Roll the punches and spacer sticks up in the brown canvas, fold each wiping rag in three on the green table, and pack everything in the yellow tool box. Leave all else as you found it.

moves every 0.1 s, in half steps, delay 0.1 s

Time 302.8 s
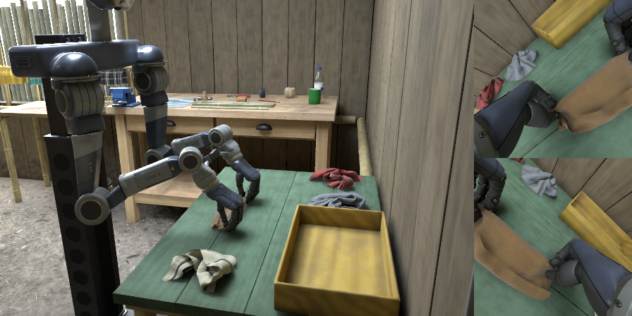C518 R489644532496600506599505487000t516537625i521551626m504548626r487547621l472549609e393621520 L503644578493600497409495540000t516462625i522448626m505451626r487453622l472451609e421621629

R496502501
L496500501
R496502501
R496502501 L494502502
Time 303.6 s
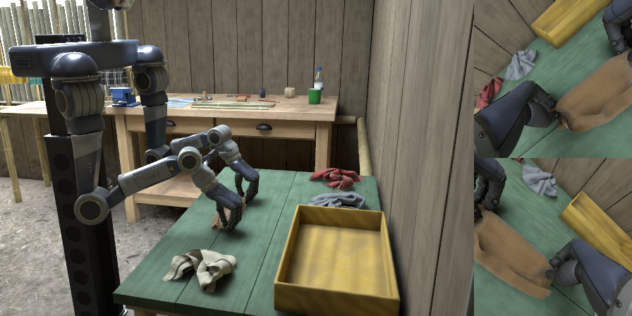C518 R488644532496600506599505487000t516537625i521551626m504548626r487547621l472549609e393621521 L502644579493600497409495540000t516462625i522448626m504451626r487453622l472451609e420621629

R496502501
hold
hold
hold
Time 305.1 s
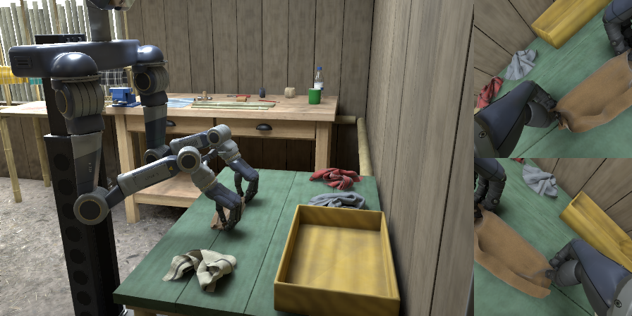C518 R487643533496600506599505487000t516537625i521551626m504548626r487547621l472549609e392621521 L501644579493600497409495540000t516462625i522448626m504451626r487453622l472451609e420621629

R498486501 L497486500
R497486500 L497484500
R497484500 L497484500
R498484501 L497484500
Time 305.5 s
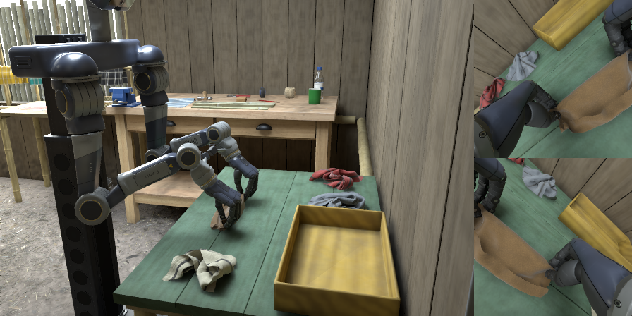C518 R487641532496600506599505487000t516537625i521551626m504548626r487547621l472549609e393621520 L501641579493600497409495540000t516462625i522448626m504451626r487453622l472451609e421621629

R498484501 L497486500
R498486501 L497488500
R497490500 L500490500
R497494500 L500492500
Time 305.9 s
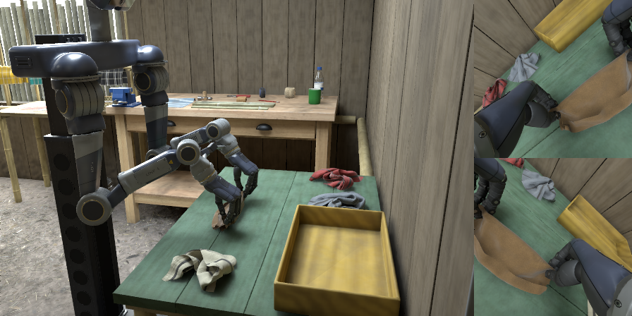C518 R487638533496600506599505487000t516537625i521551626m504548626r487547621l472549609e395620519 L501638579493600497409495540000t516462625i522448626m504451626r487453622l472451609e422621628

R497496500
hold
hold
hold
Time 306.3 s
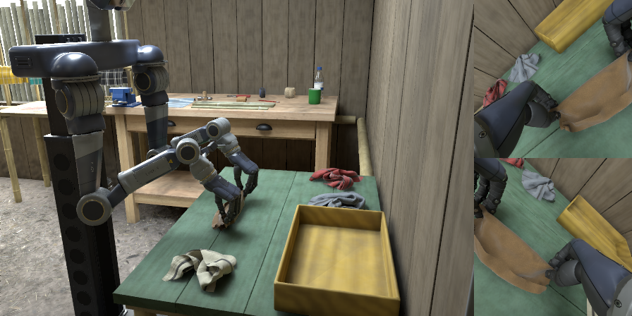C518 R487638533496600506599505487000t516537625i521551626m504548626r487547621l472549609e395620519 L501638578493600497409495540000t516462625i522448626m504451626r487453622l472451609e423621628

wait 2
R498498501 L497498500
R498496501 L497496500
R497492500 L496492501
R497488500 L497488503
R497484500 L498486501
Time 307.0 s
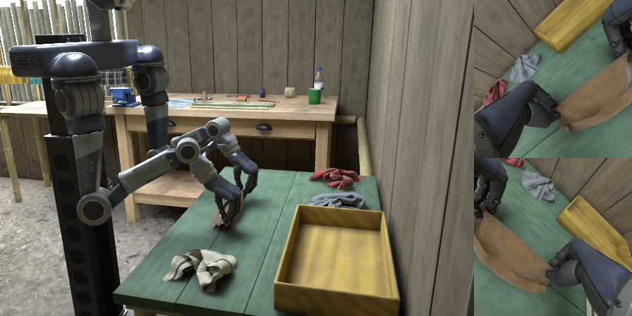C518 R487637533496600506599505487000t516537625i521551626m504548626r487547621l472549609e396620518 L501637579493600497409495540000t516462625i522448626m504451626r487453622l472451609e423621628

R497484500 L498484501
R497484500 L496482501
R498482501 L496482501
R498482501 L496484501
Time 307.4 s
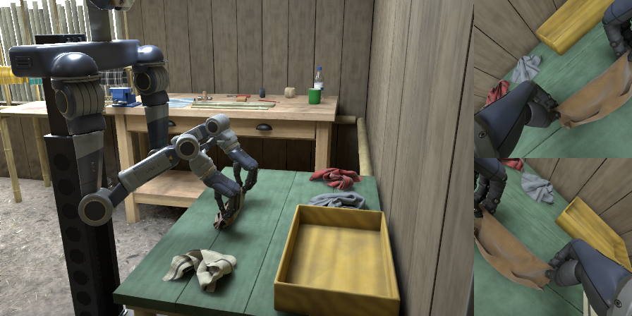C518 R487634533496600506599505487000t516537625i521551626m504548626r487547621l472549609e397620517 L500634579493600497409495540000t516462625i522448626m504451626r487453622l472451609e424621627

R497486500 L498486501
R496492501 L498492501
R497494500 L498494501
hold
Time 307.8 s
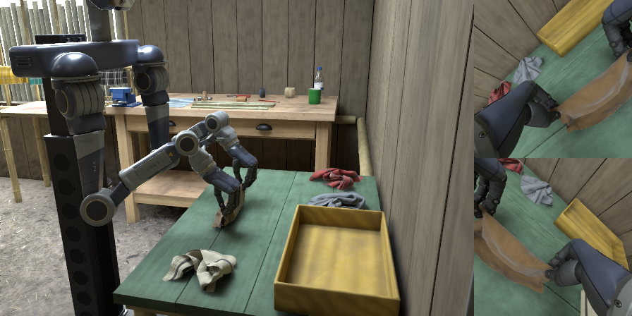C518 R487631533496600506599505487000t516537625i521551626m504548626r487547621l472549609e398620516 L500631579493600497409495540000t516461625i522448626m504451626r487453622l472451609e425621627

hold
hold
hold
hold
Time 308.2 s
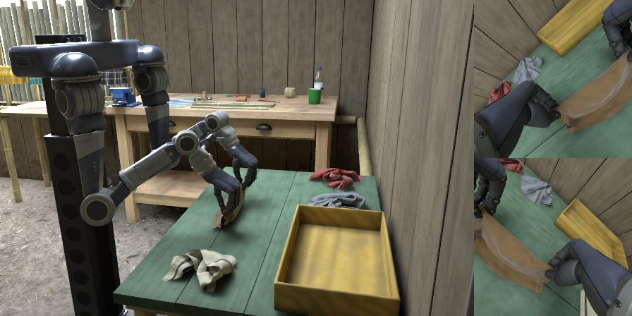C518 R487631533496600506599505487000t516537625i521551626m504548626r487547621l472549609e399620516 L500631579493600497409495540000t516461625i522448626m504451626r487453622l472451609e425621627

hold
hold
R498496501 L498496501
R500490500 L500490500
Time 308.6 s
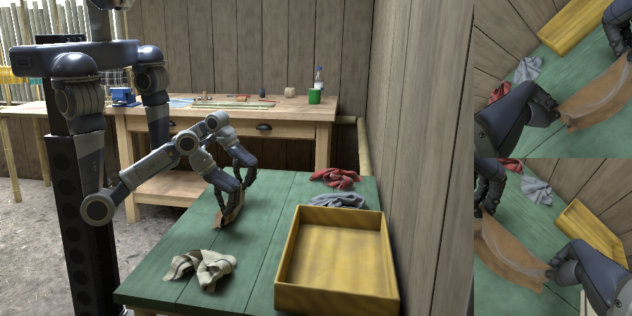C518 R487631533496600506599505487000t516537625i521551626m504548626r487547621l472549609e399620516 L500631579493600497409495540000t516461625i522448626m504451626r487453622l472451609e425621627

R502484499 L500484500
R502480499 L502482499
R503480500 L504480499
R503478500 L504478499
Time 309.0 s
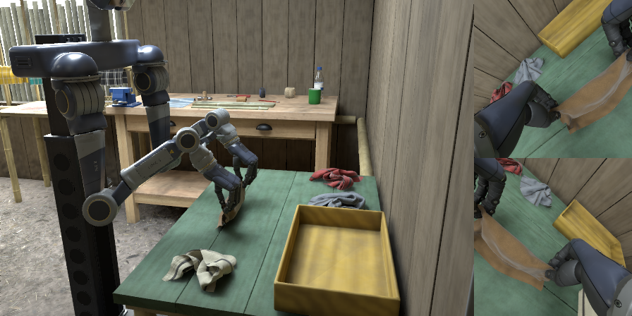C518 R487629533496600506599505487000t516537625i521551626m504548626r487547621l472549609e401619515 L501629579493600497409495540000t516461625i522448626m504451626r487453622l472451609e427620626

R503478497 L503478500
R503478497 L503478500
R503478500 L503478500
R503480500 L503480500
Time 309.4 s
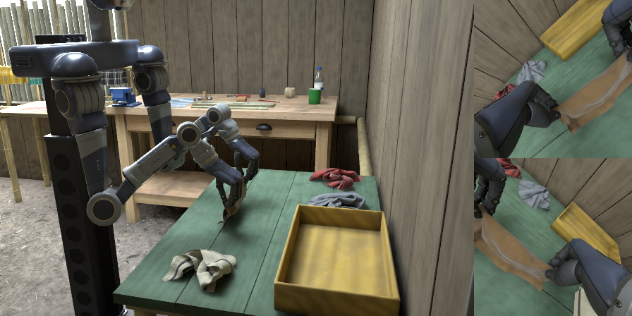C518 R489625532496600506599505487000t516537625i521551626m504548626r487547621l472549609e405618512 L502625578493600497409495540000t516461625i522448626m504451626r487453622l472451609e431620624

R502482499 L503484500
R500488500 L500488500
hold
hold
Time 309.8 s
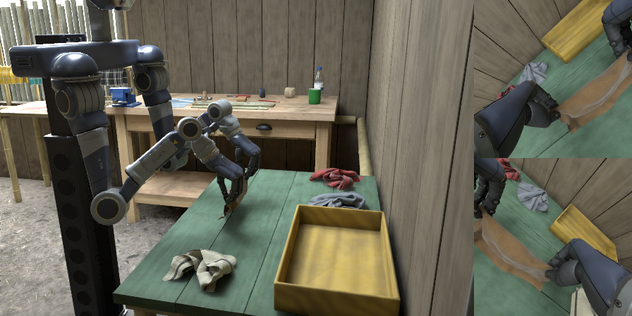C518 R489621532496600506599505487000t516537625i521551626m504548626r487547621l472549609e408617510 L503621578493600497409495540000t516461625i522448626m504451626r487453622l472451609e434619623

L498498501
hold
hold
hold
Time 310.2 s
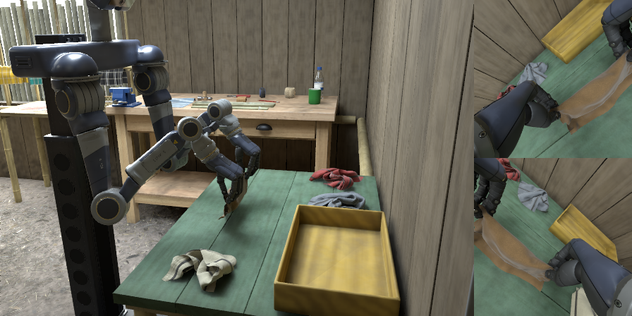C518 R489621532496600506599505487000t516537625i521551626m504548626r487547621l472549609e408617510 L503621578493600497409495540000t516461625i522448626m504451626r487453622l472451609e434619623

hold
hold
hold
hold
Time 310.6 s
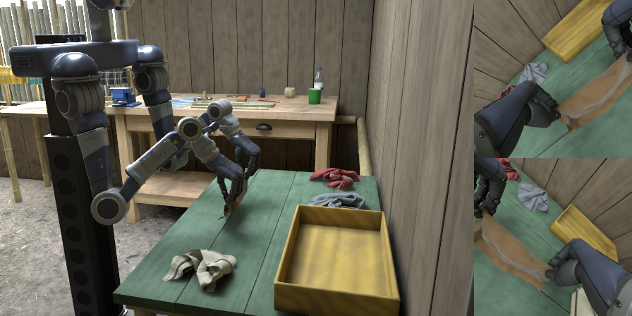C518 R489621532496600506599505487000t516537625i521551626m504548626r487547621l472549609e408617510 L503621578493600497409495540000t516461625i522448626m504451626r487453622l472451609e434619623

hold
R499496498 L500498500
R503498497 L503498500
R512500495 L511500498
R522500494 L522500494
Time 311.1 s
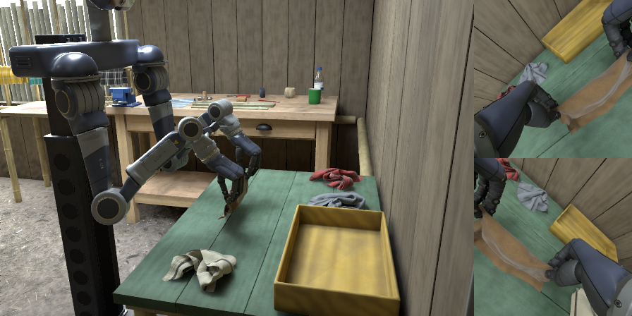C518 R490622532496600506599505487000t516537625i521551626m504548626r487547621l472549609e408617510 L504621578493600497409495540000t516461625i522448626m504451626r487453622l472451609e434619623

R530500492 L530502492
R532502491 L533502492
R533504490e524486482 L533502492
R532504491 L532504491
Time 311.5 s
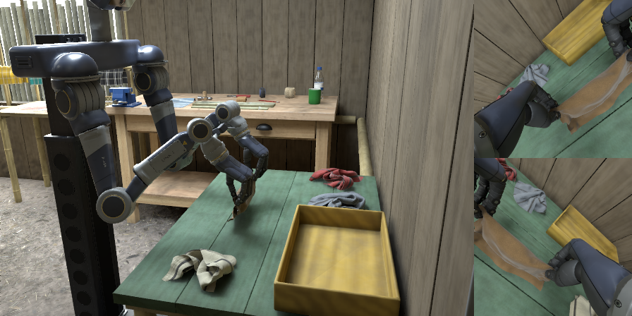C518 R498623530495600506599505487000t516537625i521551626m504548626r487547621l472549609e414614507 L511623576493600497409495540000t516461625i522448626m504451626r487453622l472451609e440618621

R525508492 L526508493
R517512496 L517512498
R507516499 L508516501
R500516500 L500518500
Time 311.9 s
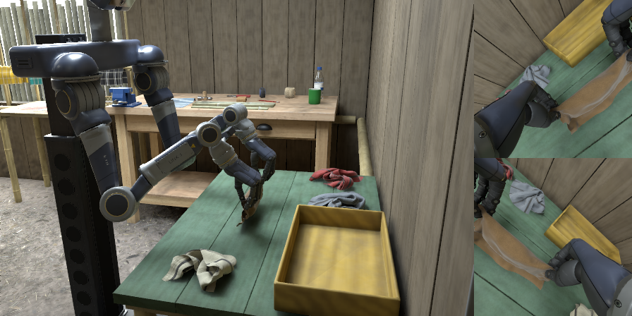C518 R502626529496600506599505487000t516537625i521551626m504548626r487547621l472549609e415613506 L516626574493600497409495540000t516461625i522448626m504451626r487453622l472451609e441617620

R491516502 L491516502
R484514503 L484514503
R480510504 L481510506
R478506506 L478508506
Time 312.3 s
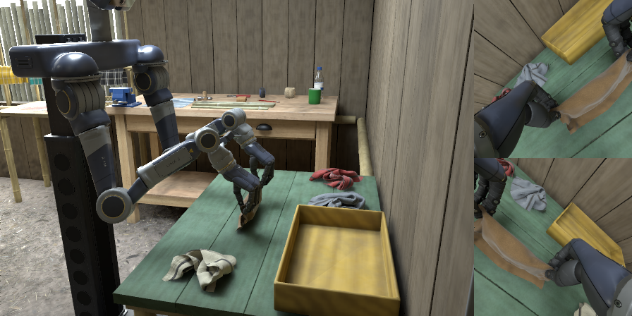C518 R500629529496600506599505487000t516537625i521551626m504548626r487547621l472549609e411615508 L514629575493600497409495540000t516461625i522448626m504451626r487453622l472451609e437618622

R477504507 L477504507
R477504507 L475504508
R474504507 L475502508
R476502505 L475502508
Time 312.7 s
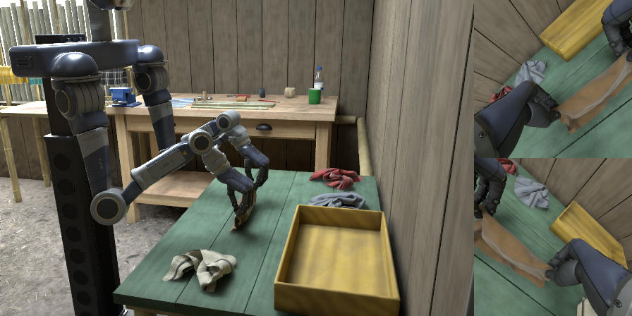C518 R496631530496600506599505487000t516537625i521551626m504548626r487547621l472549609e408617510 L509631576493600497409495540000t516461625i522448626m504451626r487453622l472451609e434619623

R476502505 L477502507
R477502507 L476504505
R477502507 L478502506
R481502506 L481502506
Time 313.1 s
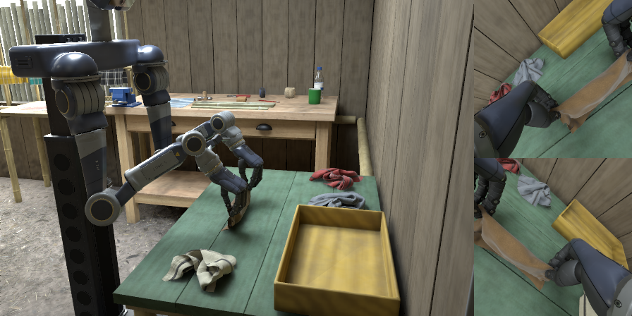C518 R491631532496600506599505487000t516537625i521551626m504548626r487547621l472549609e403618513 L504632577493600497409495540000t516461625i522448626m504451626r487453622l472451609e429620625

R489500502 L487500503
R493498501
hold
hold
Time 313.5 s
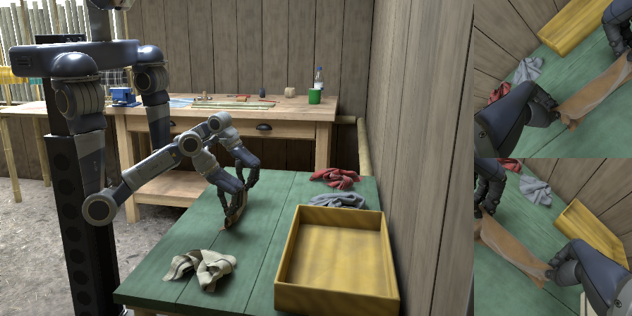C518 R489632532496600506599505487000t516537625i521551626m504548626r487547621l472549609e400619515 L503632578493600497409495540000t516461625i522448626m504451626r487453622l472451609e427620626

hold
R500498500 L498498501
R502498499 L500498500
R507500499 L507500499
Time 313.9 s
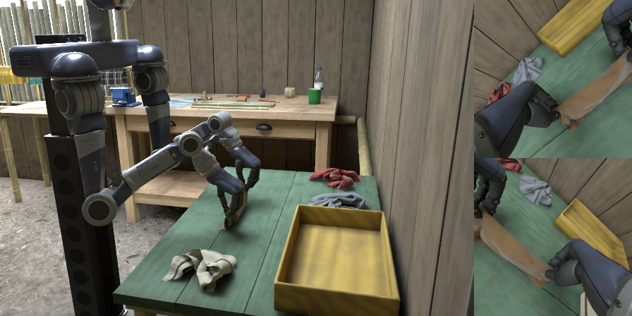C518 R489632532496600506599505487000t516537625i521551626m504548626r487547621l472549609e400619515 L503632578493600497409495540000t516461625i522448626m504451626r487453622l472451609e427620626

R511500498 L513502497
R514502495 L516504497
R516506494 L516506497
R514508495 L513508497
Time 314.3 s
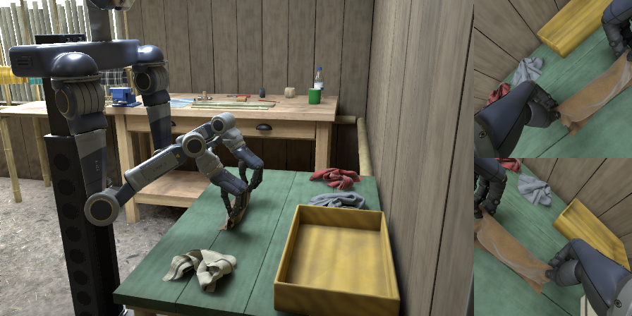C518 R492633531496600506599505487000t516537625i521551626m504548626r487547621l472549609e402619513 L506633577493600497409495540000t516461625i522448626m504451626r487453622l472451609e429620625

R511510498 L511510498
R511512498 L511512498
R510514496 L511512498
R509514498 L509514498
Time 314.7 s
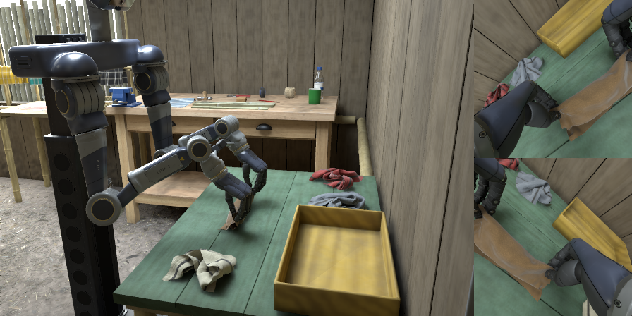C518 R495636530496600506599505487000t516537625i521551626m504548626r487547621l472549609e404618513 L509636576493600497409495540000t516461625i522448626m504451626r487453622l472451609e430620625

R509514498 L509514498
R509514498 L509514498
R509514498 L509514498
R507516499 L509516498
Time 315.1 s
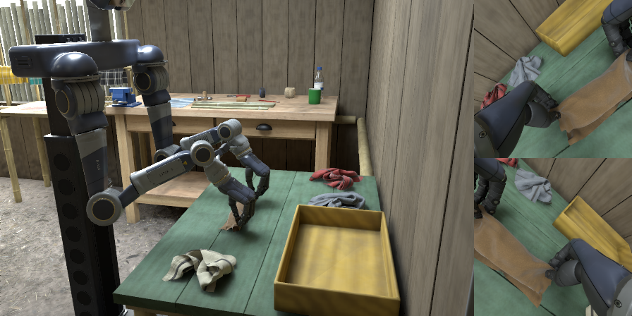C518 R498639530496600506599505487000t516537625i521551626m504548626r487547621l472549609e404618512 L511639576493600497409495540000t516461625i522448626m504451626r487453622l472451609e431620624

R506516498 L507514499
R506514498 L506514500
R504510499 L504512499
R502506499 L502508499
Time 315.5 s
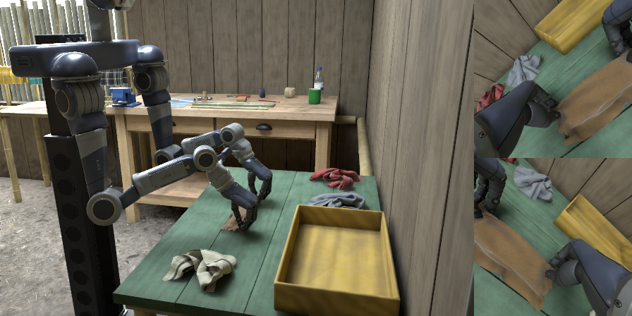C518 R499642529496600506599505487000t516537625i521551626m504548626r487547621l472549609e404618512 L513642575493600497409495540000t516461625i522448626m504451626r487453622l472451609e431620624

hold
hold
R498500501
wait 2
Lt503469486i497520491m500508496
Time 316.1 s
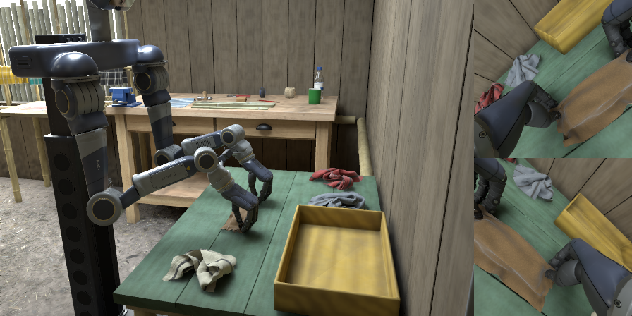C518 R500643529496600506599505487000t516537625i521551626m504548626r487547621l472549609e404618512 L513643575493600497409495540000t516461625i522448626m504451626r487453622l472451609e431620624

Rt501519491i499492496m500501498r500507501l498507501 Lt501481492i498510496m500500498r499493501l498493501
Rt500498498i500510500m500514500r499517502l498518502 Lt500503498i499491500m500490499r499480502l498483502
Rt499481500i500521500m500525501r499526501l500525501 Lt499520500i500479500m500476502r499471501l500475500
Rt499477501i500521500m500522501r500519500 Lt500524500i499479500m500474501r500480500l502477499
Ri500518499m500514499r502509498l500512498 Li500483499m500482500r501492498
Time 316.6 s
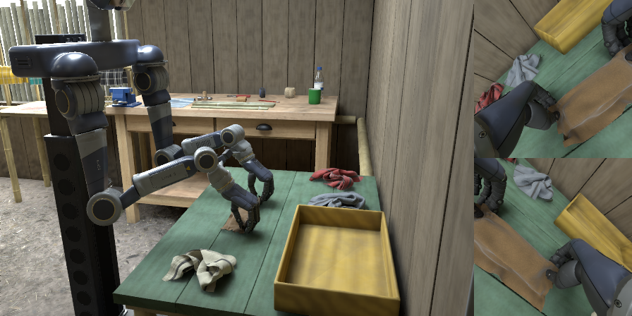C518 R500643529496600506599505487021t515529624i521565626m504566626r486567623l471569611e404618512 L513643575493600497409495540020t515470624i521435626m504435626r486430624l471431611e431620624

Rt500493499i500508499m500507499r501506499l501507498 Lt500508500m500493499r501496498
Rt500499500 Lt500502500
Rr500504500
Lt500499500
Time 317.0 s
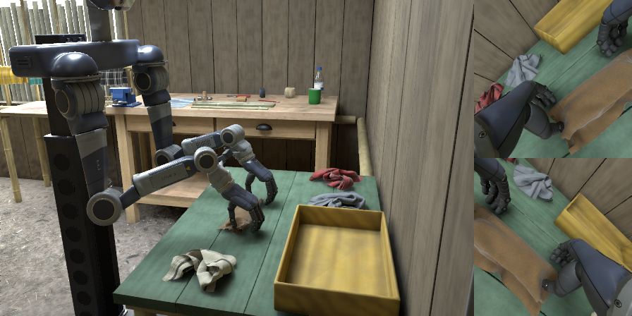C518 R500643529496600506599505487044t515517624i521577625m504576625r487575622l472578609e404618512 L513643575493600497409495540045t515484625i521424625m504423626r487424622l472421610e431620624

hold
hold
L498498501
R497498500
R496496501 L497496500
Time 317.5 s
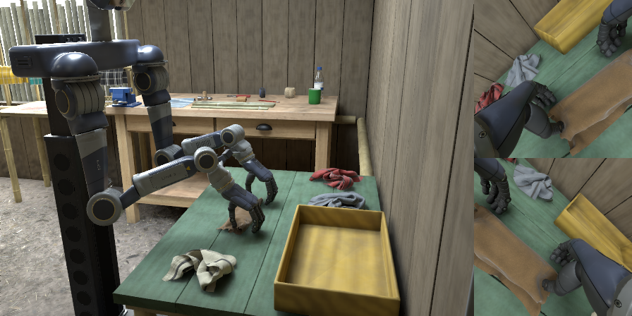C518 R500643529496600506599505487044t515517625i521577625m504576625r488577622l472579609e404618512 L513643575493600497409495540044t515483625i521423625m504423626r487423621l472421610e431620624

L496496501
R497496500 L496496501
R496492501 L497492503
R496486501 L497486503
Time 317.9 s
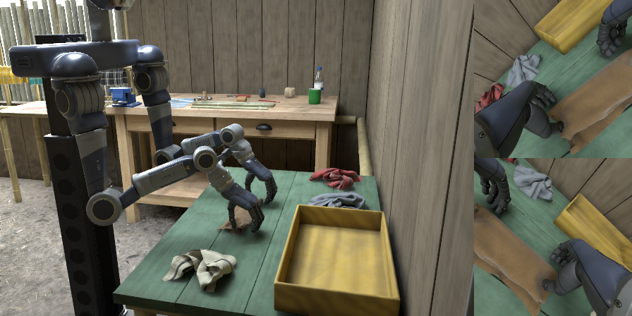C518 R499642529496600506599505487044t515517625i521577625m504576625r488577622l472579609e404618513 L513642575493600497409495540044t515483625i521423625m504423626r487423621l472421610e431620624

R494478500 L495478504
R494472500 L495472504
R492470499e511494485 L493470504
R490470501 L488472505
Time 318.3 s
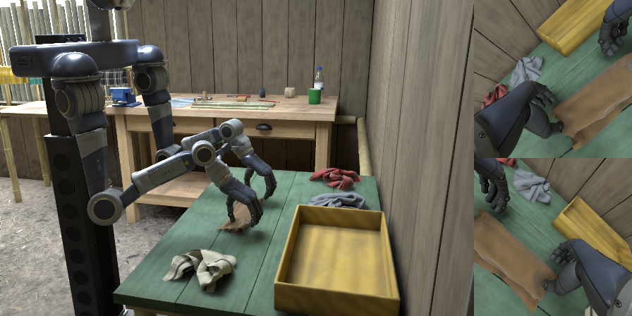C518 R498638529496600506599505487044t515517625i521577625m504576625r488577622l472579609e405618512 L512638576493600497409495540044t515483625i521423625m504423626r487423621l472421610e432620624

R483476502 L484478506
R476484505 L480484507
R474490507 L475490508
R477494507 L477494507
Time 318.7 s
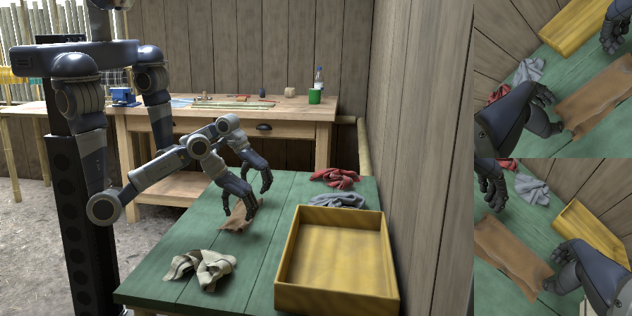C518 R494633530496600506599505487044t515517625i521577625m504576625r488577622l472579609e405618511 L509633577493600497409495540044t515483625i521423625m504423626r487423621l472421610e431620624

R486498505 L484498503
R493500504 L491500502
hold
L498498501
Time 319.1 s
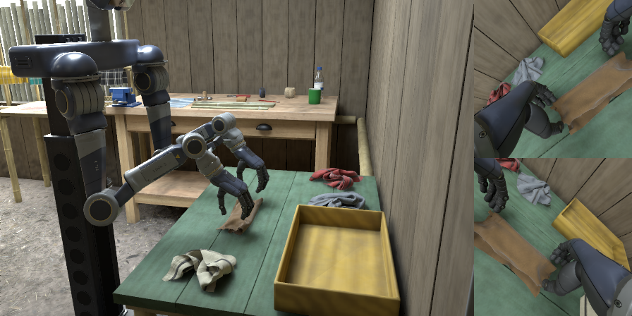C518 R492633531496600506599505487044t515517625i521577625m504576625r488577622l472579609e402618513 L506633578493600497409495540044t515483625i521423625m504423626r487423621l472421610e429620625

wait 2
Rt500506499i500496500m500496500r500496500l500494500 Lt500495500i500504500m500505500r500504500l500503500
R497500500i500490500m500490500r500495500l500493500 L499500498i500510500m500506500r500505500l500509500
R499504498t500506500i500494500m500495500r500495500l500494500 L499504498t500495500i500505500m500506500r500505500
R500508500500502497500i500496500m500495500r500495500l500495500 L500508500499498498500t500495500i500505500m500506500r500505500l500504500
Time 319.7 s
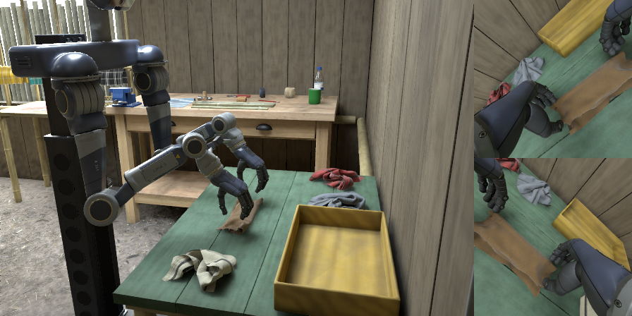C518 R492633531496600506599505487036t515522624i521573625m504572625r488574622l472574609e402618513 L506633578493600497409495540037t515479625i521427625m504427626r487426621l472425610e429620625

R502512499t500503500i500497500m500498500r500495500 L500512500497496497500i500503500r500505500l500502500
R499512498500502497500i500499500m500499500 L502512499t500498500i500501500m500501500
R500512497502504496500t501511497i500494499m500497499 L500514497497498497500t500489498i500506499m500503499
R502514499500504494500t500502500i500499500m500499500 L500514497497498497500t500496499i500502499m500502499
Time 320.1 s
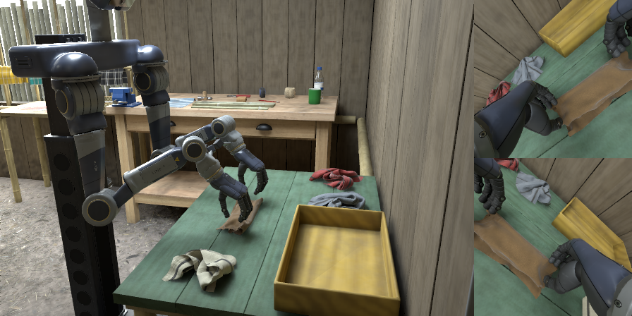C518 R492635530497600506599504486027t515525624i521568625m504568625r488568622l472570609e400619514 L506635578494600496408497539027t516475625i521433625m504432626r487432621l472430610e427620626

R500514497t501509498i500495499m500497499 L500514497497498497500t500491498i500505499m500504499
R499514498500502497500t500498501i500501501m500500501 L502512499497498497500t499504501i500498501m500499501
R500514500t499496501i500502501 L500514500m500499501
R498516501m500501501 L500516500
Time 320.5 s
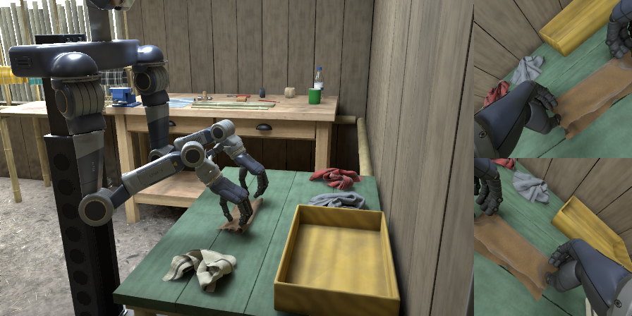C518 R493639530500600507599501484017t516533623i521564625m504566625r488567622l472569609e397620517 L507639577497600494407499537017t515468623i521436625m504435625r487432621l472431610e425621627

R500516500 L500518500m500499500
R499518498 L497518500
R497516500 L497516500
R498514501 L497512500
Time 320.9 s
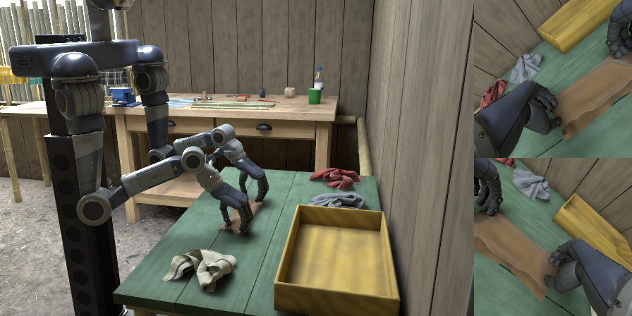C518 R493642530501600507599501483025t515527624i521567626m504566626r488567622l472569609e395620518 L507642577497600494407500537024t515473624i521434626m504433626r487432621l472431610e423621628

L498508501
R497504500
R497504500500500500500m500501500 L498504501500498500500t501501500i500499500
Ri500501500
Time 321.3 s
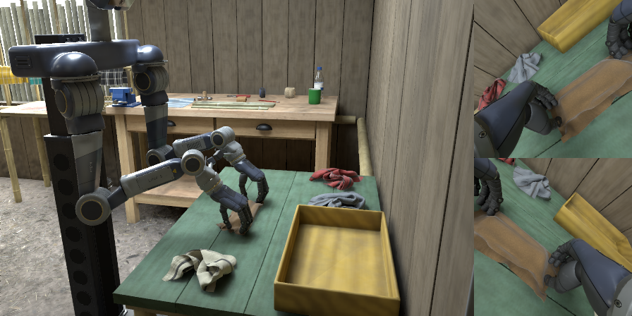C518 R493644530501600507599500483024t515527624i521566626m504566625r488567622l472569609e394620519 L507644576497600493407500537024t515473624i521434626m504433625r487432621l472431610e423621628

hold
Lt500501500i500499500
Rm500501500
hold
